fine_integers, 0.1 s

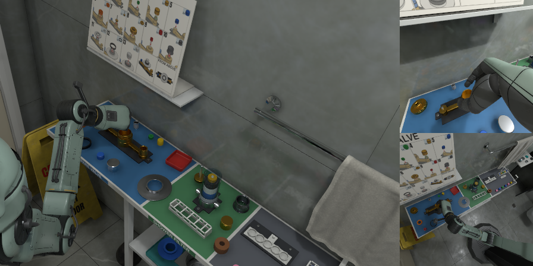R 637 418 128, 37 53 -76, 82 -57 0, 21, tips 20 28 149, 20 84 150, 8 52 89, -14 49 80. Camera 7 -450 988, 61 47 -64, 68 -72 12
63691,41837,12841,-23815,-12451,-8732,2080,1959,2833,14860,2001,8440,15027,790,5207,8940,-1374,4886,7985

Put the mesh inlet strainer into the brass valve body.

63695,41848,11126,-23817,-12450,-8730,2128,1962,2820,14860,2005,8415,14960,850,5229,8978,-1373,4902,7997
